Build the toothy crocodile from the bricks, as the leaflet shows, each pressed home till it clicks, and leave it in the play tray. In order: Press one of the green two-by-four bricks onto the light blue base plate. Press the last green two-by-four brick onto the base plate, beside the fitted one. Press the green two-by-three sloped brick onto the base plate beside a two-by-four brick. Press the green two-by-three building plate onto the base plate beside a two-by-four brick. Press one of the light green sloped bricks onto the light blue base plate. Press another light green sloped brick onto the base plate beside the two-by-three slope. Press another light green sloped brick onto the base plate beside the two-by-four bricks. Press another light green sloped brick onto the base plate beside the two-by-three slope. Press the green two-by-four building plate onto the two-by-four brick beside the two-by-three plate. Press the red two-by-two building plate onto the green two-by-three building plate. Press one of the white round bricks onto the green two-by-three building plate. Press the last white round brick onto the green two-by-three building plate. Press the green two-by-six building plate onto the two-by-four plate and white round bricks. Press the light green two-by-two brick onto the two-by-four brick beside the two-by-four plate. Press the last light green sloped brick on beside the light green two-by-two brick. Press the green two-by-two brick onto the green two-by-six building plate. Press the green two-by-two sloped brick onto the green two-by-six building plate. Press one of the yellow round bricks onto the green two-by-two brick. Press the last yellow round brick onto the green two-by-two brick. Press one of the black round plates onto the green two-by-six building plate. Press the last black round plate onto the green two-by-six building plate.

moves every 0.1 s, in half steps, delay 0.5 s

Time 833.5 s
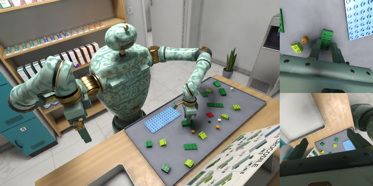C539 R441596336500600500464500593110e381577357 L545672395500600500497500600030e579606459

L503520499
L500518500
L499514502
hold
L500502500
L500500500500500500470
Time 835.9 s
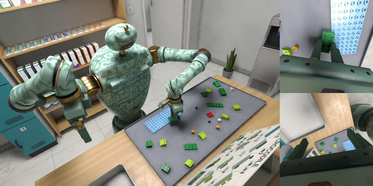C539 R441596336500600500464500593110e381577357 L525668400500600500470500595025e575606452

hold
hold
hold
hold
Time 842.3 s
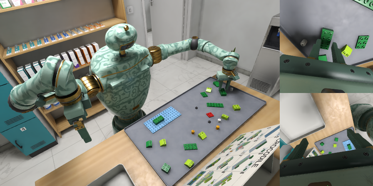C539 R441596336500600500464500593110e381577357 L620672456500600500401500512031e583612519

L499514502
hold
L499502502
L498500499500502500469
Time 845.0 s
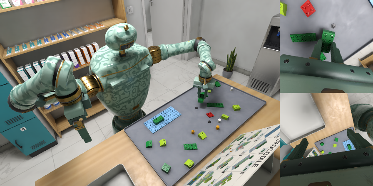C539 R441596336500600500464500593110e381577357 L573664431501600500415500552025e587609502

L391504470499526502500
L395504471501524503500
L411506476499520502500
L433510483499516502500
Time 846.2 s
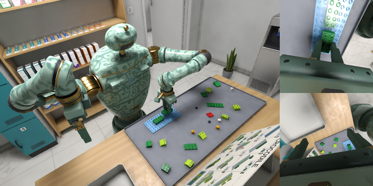C539 R441596336500600500464500593110e381577357 L519667414500600500445500584025e579610457

L500500500
hold
hold
L496504500
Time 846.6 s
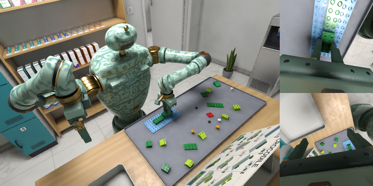C539 R441596336500600500464500593110e381577357 L519671414500600500445500584025e578612457

L493512496
L493512496
L497508498
L499504502
L499506502
L499510502
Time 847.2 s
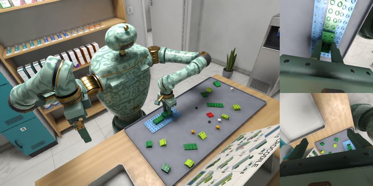C539 R441596336500600500464500593110e381577357 L519672414500600500445500584025e578612456

L499518502
L499524502
L499528502
L499526502
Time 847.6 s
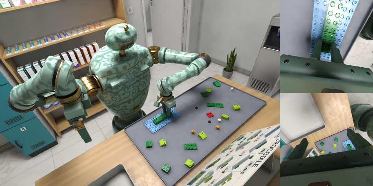C539 R441596336500600500464500593110e381577357 L518674413500600500445500584025e578614455

L499524502
L499512502
L499500502
L499498502
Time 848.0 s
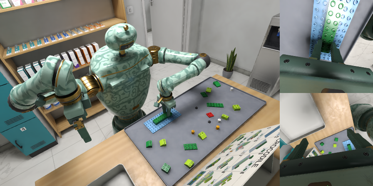C539 R441596336500600500464500593110e381577357 L518675413501600500445501584025e578614455

hold
L499498502
hold
hold
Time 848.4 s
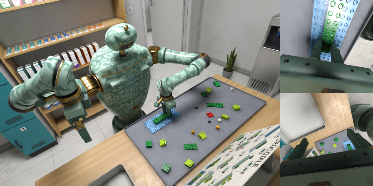C539 R441596336500600500464500593110e381578357 L518675413501600499445501584025e578614455

L500498500500500500510
hold
hold
hold
L499496502
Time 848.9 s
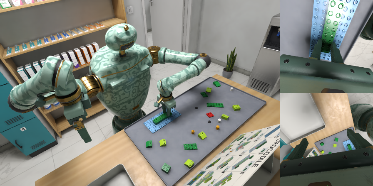C539 R441596336500600500464500593110e381577357 L518675413500600500445500584025e578614455

L499478502
L506462502500498500500
L533464507498490499500
L567478514500480500500
L591488521500474500500
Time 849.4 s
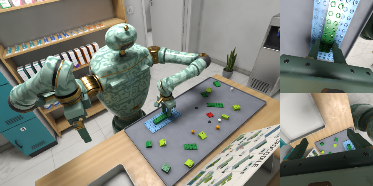C539 R441596336500600500464500593110e381577357 L518675413500600500445500584035e578614455

L600492526500470500500
L601494532500468500500
L600498536500468500507
L598500540501470498500
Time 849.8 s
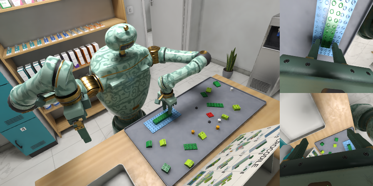C539 R441596336500600500464500593110e381577357 L521669414500600500443500582035e579610458

L599498542501470498500
L597498546501468498500
L593500551501468498500
L593500555501470498500
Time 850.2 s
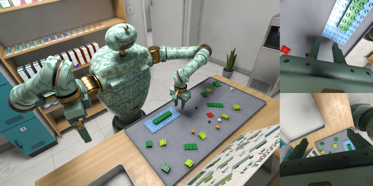C539 R441596336500600500464500593110e381577357 L541667419500600500427500568035e586609477

L591500559500470500500
L587502561500468500500
L585502564501468498500
L583502568501470498500
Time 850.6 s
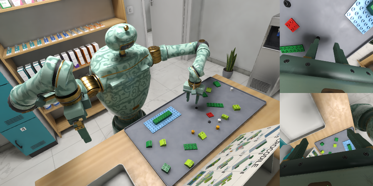C539 R441596336500600500464500593110e381577357 L562667427500600500413500550042e587609496

L580502571501470498500
L577504573501470498500
L574504577501468498500
L572506580501468498500
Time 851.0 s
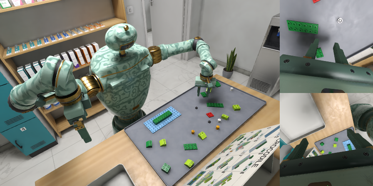C539 R441596336500600500464500593110e381577357 L582667439499600499404499529042e585611513

L567508581500470500500
L562510581500472500500
L554510575501472498500
L539512558501478498500
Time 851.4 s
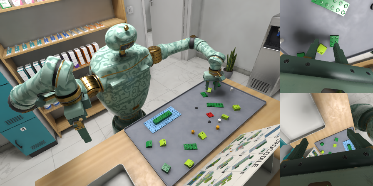C539 R441596336500600500464500593110e381577357 L599668454500600500400500507042e581612525

L524514537501486498500
L510510518
L503502507
hold
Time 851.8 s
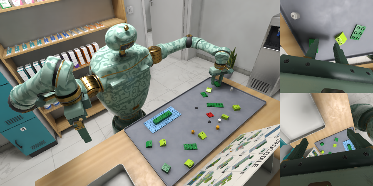C539 R441596336500600500464500593110e381577357 L614670471499600500401499484042e576613534

hold
L500506500
L500514500500498500500
L500528500
